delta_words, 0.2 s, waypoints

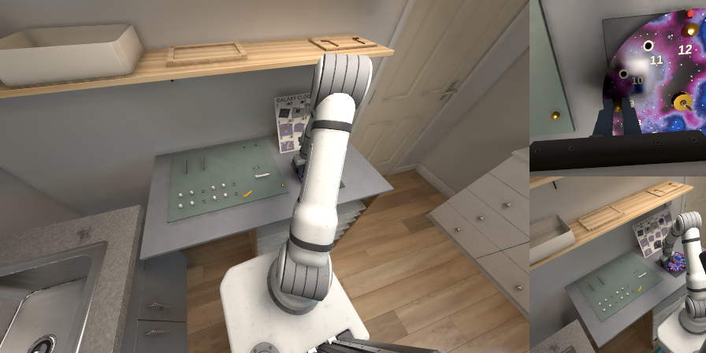R 187 661 583, 0 100 1, 96 0 28, 12. Base. Head -21 50. Camera 705, 0 76 65, 100 0 0

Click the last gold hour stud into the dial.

R right 1 up 1 tipaway 0 close 12 B500500500
